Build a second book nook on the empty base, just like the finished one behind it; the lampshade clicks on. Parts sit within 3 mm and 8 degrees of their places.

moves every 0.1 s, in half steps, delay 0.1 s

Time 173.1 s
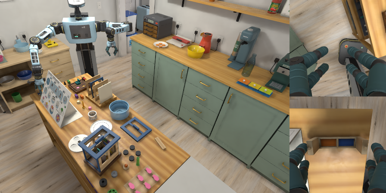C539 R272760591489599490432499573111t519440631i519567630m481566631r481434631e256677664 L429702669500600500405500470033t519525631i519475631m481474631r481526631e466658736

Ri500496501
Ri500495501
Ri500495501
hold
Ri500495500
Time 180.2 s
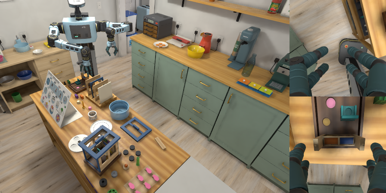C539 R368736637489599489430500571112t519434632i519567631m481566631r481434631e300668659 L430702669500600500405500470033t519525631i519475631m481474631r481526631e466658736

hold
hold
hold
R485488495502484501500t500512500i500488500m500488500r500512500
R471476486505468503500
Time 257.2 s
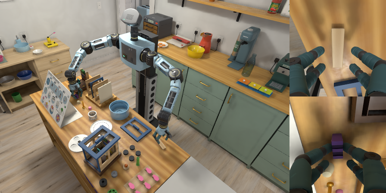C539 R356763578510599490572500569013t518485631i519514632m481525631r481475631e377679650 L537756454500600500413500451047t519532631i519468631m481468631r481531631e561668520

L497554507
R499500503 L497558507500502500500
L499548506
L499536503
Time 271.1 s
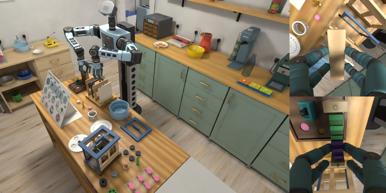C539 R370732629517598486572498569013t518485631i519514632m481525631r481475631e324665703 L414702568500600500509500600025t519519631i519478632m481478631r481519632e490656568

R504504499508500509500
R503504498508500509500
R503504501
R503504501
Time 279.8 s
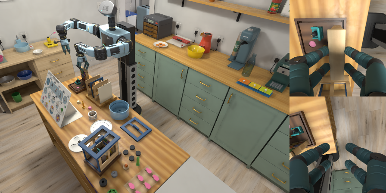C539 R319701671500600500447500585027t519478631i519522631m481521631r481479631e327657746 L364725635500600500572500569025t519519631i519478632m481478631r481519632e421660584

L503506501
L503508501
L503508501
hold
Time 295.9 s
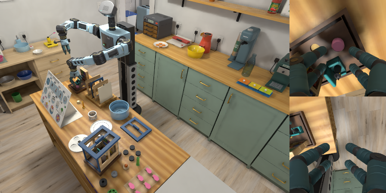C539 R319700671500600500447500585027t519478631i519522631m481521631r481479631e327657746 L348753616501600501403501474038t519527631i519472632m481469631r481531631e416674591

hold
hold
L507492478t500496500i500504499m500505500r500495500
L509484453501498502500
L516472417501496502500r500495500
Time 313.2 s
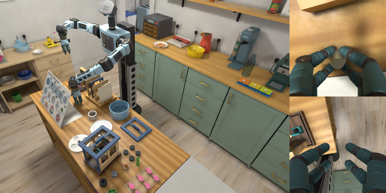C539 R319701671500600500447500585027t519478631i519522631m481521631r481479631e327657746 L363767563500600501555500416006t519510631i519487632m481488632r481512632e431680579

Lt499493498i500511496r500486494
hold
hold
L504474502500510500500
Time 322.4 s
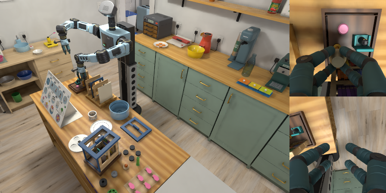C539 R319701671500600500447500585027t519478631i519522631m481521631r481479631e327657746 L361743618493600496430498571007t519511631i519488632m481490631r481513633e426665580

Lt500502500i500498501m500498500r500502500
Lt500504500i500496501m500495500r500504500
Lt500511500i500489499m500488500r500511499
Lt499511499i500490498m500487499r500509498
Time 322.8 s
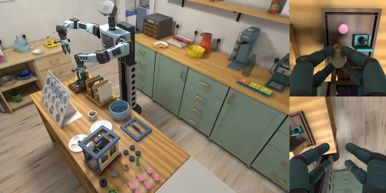C539 R319701671500600500447500585027t519478631i519522631m481521631r481479631e327657746 L361743618493600497430498571013t519514632i519485633m481487631r481516633e426665580

Lt499506499i500495498m500491499r500505498
Lt499500499m500499500r500500499
Lt500498500i500501500r500498500
Li500501500r500498500
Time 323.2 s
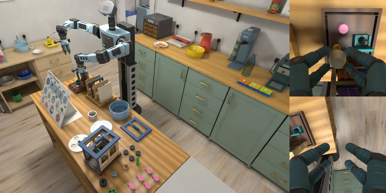C539 R319701671500600500447500585027t519478631i519522631m481521631r481479631e327657746 L361743618493600497430498571027t518522631i519478631m481478631r481522631e426665580

Li500501500
hold
L502496499
L502492499
L503480501
L504468499
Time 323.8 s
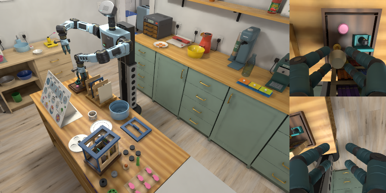C539 R319701671500600500447500585027t519478631i519522631m481521631r481479631e327657746 L361743618493600497430498571025t519521631i519479631m481479631r481521631e426665580

L504458499
L503454501
L503462501
hold
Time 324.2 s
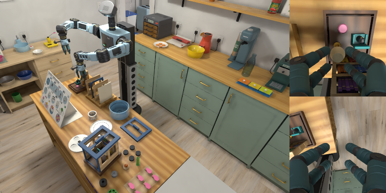C539 R319701671500600500447500585027t519478631i519522631m481521631r481479631e327657746 L362737618493600497430498571025t519521631i519479631m481479631r481521631e427662579

hold
hold
hold
L507482481t500501500i500499500m500499500r500501500
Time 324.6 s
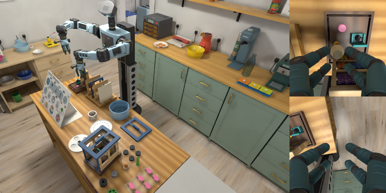C539 R319701671500600500447500585027t519478631i519522631m481521631r481479631e327657746 L361735618493600497430498571025t519521631i519479631m481479631r481521631e427661579

L512464461
L521440431
L532424411m500499500r500501500
L552418402502498496500
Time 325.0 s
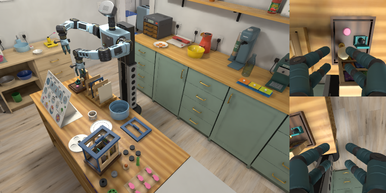C539 R319701671500600500447500585027t519478631i519522631m481521631r481479631e327657746 L363728611493600497430498571027t519522631i519478631m481479631r481521631e431658577

L572422403502496492500
L595442412503494486500
L607462423502494484500
L599484440501496487500
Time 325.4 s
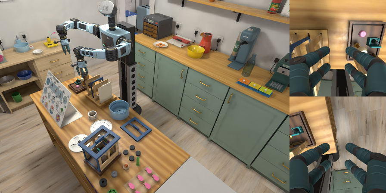C539 R319701671500600500447500585027t519478631i519522631m481521631r481479631e327657746 L375717596497600498428499570027t519522631i519478631m481478631r481522631e445653570

L579496456e565498485
L548502475e539496493
hold
hold
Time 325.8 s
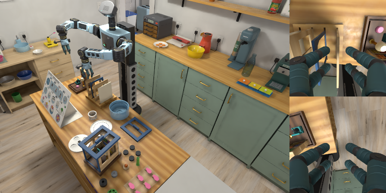C539 R320700670500600500447500585027t519478631i519522631m481521631r481479631e327657746 L387716588501600498427502569027t519522631i519478631m481478631r481522631e458653566

hold
hold
hold
L501512502
L499526503499500498500
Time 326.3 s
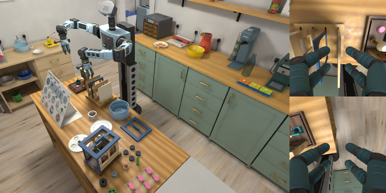C539 R319701671500600500447500585027t519478631i519522631m481521631r481479631e327657746 L387716588502600498427503569027t519522631i519478631m481478631r481522631e459652566

L498536504
L499540503
L501540502
L503538501
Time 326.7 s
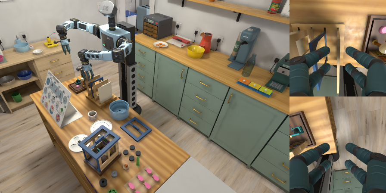C539 R319701671500600500447500585027t519478631i519522631m481521631r481479631e327657746 L387722589503600498427504569027t519522631i519478631m481478631r481522631e457655566

L503532501
L503524501
hold
L503506501
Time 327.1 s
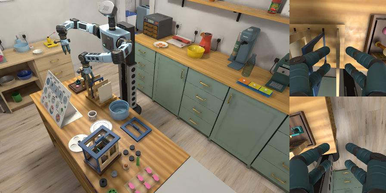C539 R320700671500600500447500585027t519478631i519522631m481521631r481479631e327657746 L387726589503600498427504569027t519522631i519478631m481478631r481522631e457657566

hold
hold
hold
Lt500487500i500507500m500507500r500493501
hold
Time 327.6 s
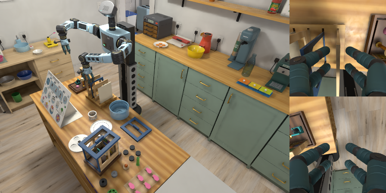C539 R320700671500600500447500585027t519478631i519522631m481521631r481479631e327657746 L387727589503600498427504569027t519522631i519478631m481478631r481522631e457657566

Lt500489500i500508501m500507501r500493501
Li500508500m500508500r500491500
Lt500498500i500509499m500509499r500492499
Lm500508499
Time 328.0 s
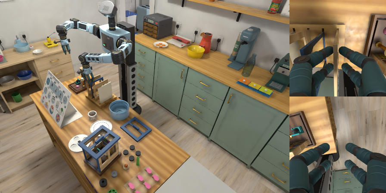C539 R320700671500600500447500585027t519478631i519522631m481521631r481479631e327657746 L387727589503600498427504569005t519509631i519487632m481487632r481513632e457657566

Li500508498
Lt500498499i500510496m500508497r500497499
Lt500496498i500513495m500510496r500496498
Lt500495497i500513493m500512494r500494497
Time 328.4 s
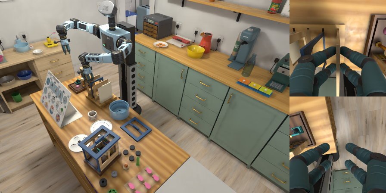C539 R320700671500600500447500585027t519478631i519522631m481521631r481479631e327657746 L387727589503600498427504569002t519510632i519492631m481491631r481510632e457657566

Lt500493497i500513494m500513494r500491496
Lt500491496r500489495
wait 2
L501480502
L501460502
L501440502
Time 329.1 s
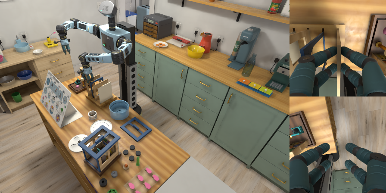C539 R320701671500600500447500585027t519478631i519522631m481521631r481479631e327657746 L387727589503600498427503569001t519510631i519493631m481493630r481510632e457657566

L498424501
L493404504
L482388510
L469402519e464456517
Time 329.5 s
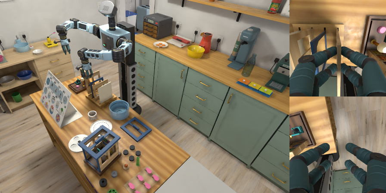C539 R320700671500600500447500585027t519478631i519522631m481521631r481479631e327657746 L386715589502600497427503569001t519510631i519493631m481493630r481511632e458653566

L454432529
L435486539
L416530547
L407564551500504500500
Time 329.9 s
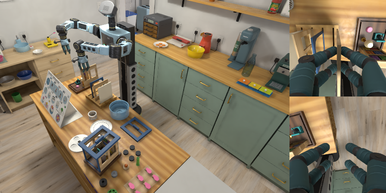C539 R320700671500600500447500585027t519478631i519522631m481521631r481479631e327657746 L379703593503600498427504569001t519510631i519493631m481493630r481511632e450647569

L405578552
L421572544499506503500
L442558532
L469534519499502503500
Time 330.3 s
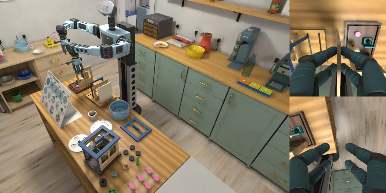C539 R319701671500600500447500585027t519478631i519522631m481521631r481479631e327657746 L364714601504600498429504570001t519510631i519493631m481493630r481511632e434652576

L488518508
hold
hold
hold
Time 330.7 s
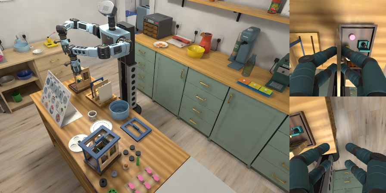C539 R319700671500600500447500585027t519478631i519522631m481521631r481479631e327657746 L359718603503600497429504571001t519510631i519493631m481493630r481511632e429654578

hold
L499500506502500503500
L494500509504502507500
L492500510504502509500
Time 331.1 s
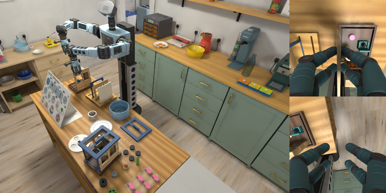C539 R319701671500600500447500585027t519478631i519522631m481521631r481479631e327657746 L359718603502600497429503571001t519510631i519493631m481493630r481511632e429654578

L494502509
L499504506
L501508504501500502500
hold
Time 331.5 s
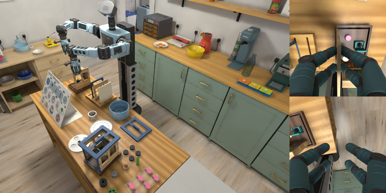C539 R319701671500600500447500585027t519478631i519522631m481521631r481479631e327657746 L358719605498600499430500571001t519510631i519493631m481493630r481511632e430655578

hold
hold
hold
L504492499
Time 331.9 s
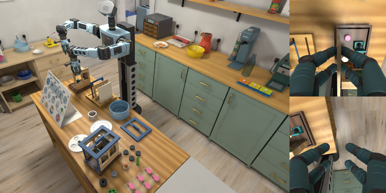C539 R319701671500600500447500585027t519478631i519522631m481521631r481479631e327657746 L357720605498600499430499571001t519510631i519493631m481493630r481511632e430655578

L503488498
L502488499
hold
L503496501
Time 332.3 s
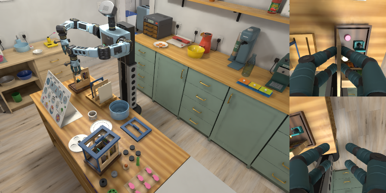C539 R319701671500600500447500585027t519478631i519522631m481521631r481479631e327657746 L357719605498600499430499571001t519510631i519493631m481493630r481511632e430655578

hold
hold
L503500501502500499500
L503504501503500498500
L504504502
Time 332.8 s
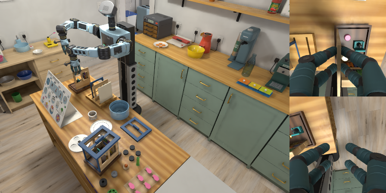C539 R319701671500600500447500585027t519478631i519522631m481521631r481479631e327657746 L357719605499600500430499571001t519510631i519493631m481493630r481511632e430655578

L506504501503500498500
L506502501
L504502499
L503502501
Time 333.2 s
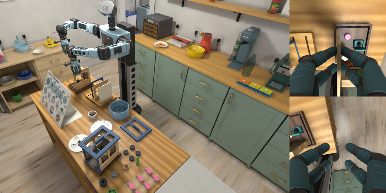C539 R319701671500600500447500585027t519478631i519522631m481521631r481479631e327657746 L358720605500600502430499571001t519510631i519493631m481493630r481511632e429656578

hold
hold
hold
hold
L503500498
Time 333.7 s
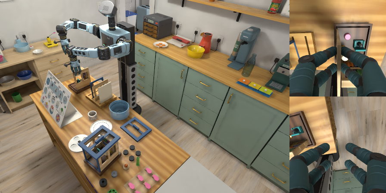C539 R319701671500600500447500585027t519478631i519522631m481521631r481479631e327657746 L357720605500600502430499571001t519510631i519493631m481493630r481511632e429656578

L503502498
L502504499
L502504499
L503504501
L503504501
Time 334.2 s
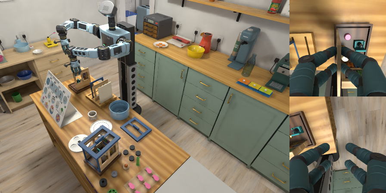C539 R319701671500600500447500585027t519478631i519522631m481521631r481479631e327657746 L357721605500600502430499571001t519510631i519493631m481493630r481511632e429656578

L504506499
L504506499
hold
L503502501
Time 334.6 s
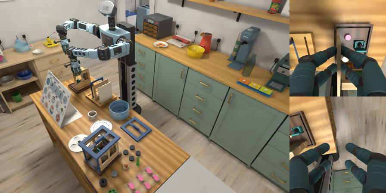C539 R319701671500600500447500585027t519478631i519522631m481521631r481479631e327657746 L357722605500600502430499571001t519510631i519493631m481493630r481511632e429657578

hold
hold
hold
L504504499
L504510499
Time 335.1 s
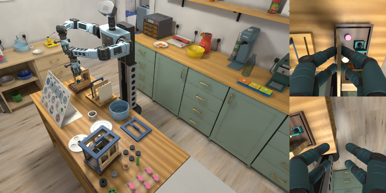C539 R319701671500600500447500585027t519478631i519522631m481521631r481479631e327657746 L357722605500600502430499571001t519510631i519493631m481493630r481511632e429657578

L504514499
L503516501
L503514501
L503512501
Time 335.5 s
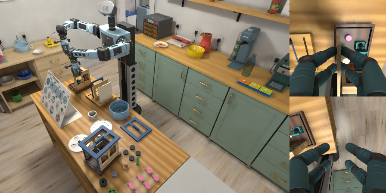C539 R319701671500600500447500585027t519478631i519522631m481521631r481479631e327657746 L357725605500600501430499571001t519510631i519493631m481493630r481511632e429658578

L503510501
L503508501
hold
hold
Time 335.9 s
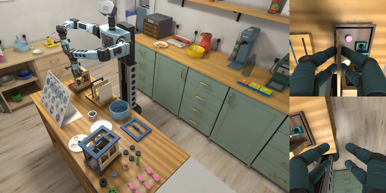C539 R319701671500600500447500585027t519478631i519522631m481521631r481479631e327657746 L357726605500600502430499571001t519510631i519493631m481493630r481511632e429659578

hold
Lt500499500i500501500m500501500r500499500
Lt500501500i500499500m500499500r500499500
Lt500502500i500498500m500498500r500502500
Lt500504500i500496500m500496500r500504500
L502500499t500510500i500489500m500489500r500510499
L502498499t500510500i500487500m500487500r500511499
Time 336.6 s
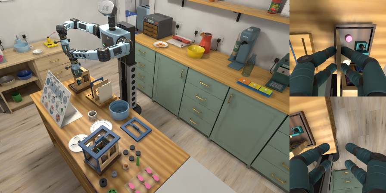C539 R319701671500600500447500585027t519478631i519522631m481521631r481479631e327657746 L357727605500600502430499571006t519512631i519490631m481491631r481513632e429659578

L503492501i500490500m500490500r500508499
L503486501r500503500
L504472499
L504458499
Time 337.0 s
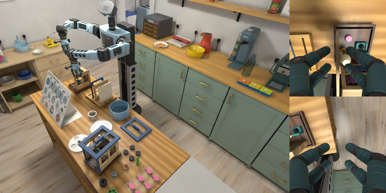C539 R319701671500600500447500585027t519478631i519522631m481521631r481479631e327657746 L357726605500600502430499571027t519522631i519479631m481479631r481522631e429659578

L504450499
L503450501
L503464501
hold
